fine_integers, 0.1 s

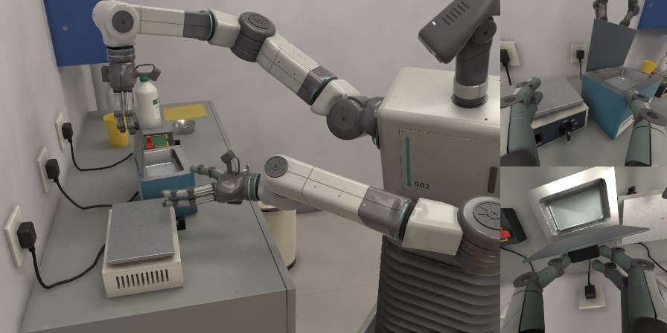R 484 -676 225, 4 -2 -100, 77 63 2, 33, tips 0 -27 145, 12 29 147, -12 19 145. L 506 -502 122, 28 -96 -6, -96 -28 1, 125, tips 0 72 146, 12 -70 147, -12 -70 147. Camera 1208 161 609, -75 -51 -43, -55 83 -4
48375,-67566,22509,13254,27985,-72,3329,0,-2653,14517,1152,2855,14696,-1152,1917,14529,50584,-50164,12247,14712,-10918,13679,12494,0,7167,14560,1152,-7037,14690,-1152,-7038,14689

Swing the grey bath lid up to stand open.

49861,-68629,22206,13345,28162,38,1855,0,-1827,14314,1152,1822,14477,-1152,1904,14535,50653,-50164,12077,14709,-11027,13752,12515,0,7145,14580,1151,-7073,14703,-1152,-7073,14703
